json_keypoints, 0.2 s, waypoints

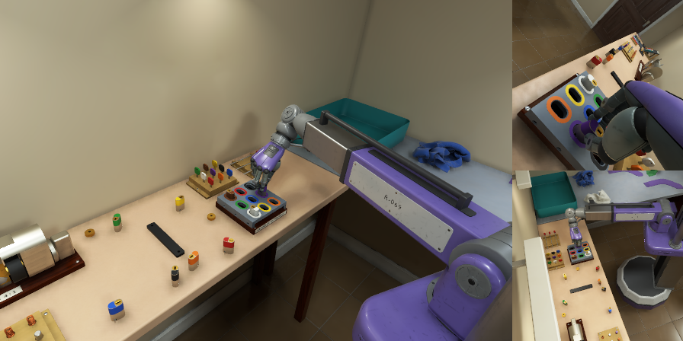R 636 172 80, 12 11 -99, -53 85 3, 12, tips 16 34 122, 24 62 123, 6 60 123, -8 28 65, -17 30 57. Base. Camera -134 577 684, 76 -37 -54, -39 -92 8
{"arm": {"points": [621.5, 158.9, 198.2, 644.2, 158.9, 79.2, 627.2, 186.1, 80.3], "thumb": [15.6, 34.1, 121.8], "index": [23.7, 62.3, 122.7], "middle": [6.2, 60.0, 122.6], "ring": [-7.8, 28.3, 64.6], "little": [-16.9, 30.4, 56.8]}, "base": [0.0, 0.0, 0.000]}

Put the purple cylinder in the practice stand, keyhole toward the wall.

{"arm": {"points": [621.5, 158.7, 192.2, 641.1, 163.5, 73.5, 630.3, 180.9, 74.2], "thumb": [17.9, 49.0, 116.0], "index": [22.9, 54.8, 120.7], "middle": [6.2, 51.7, 119.0], "ring": [-8.0, 28.4, 62.9], "little": [-16.4, 30.4, 57.6]}, "base": [-0.1, 0.2, 0.000]}
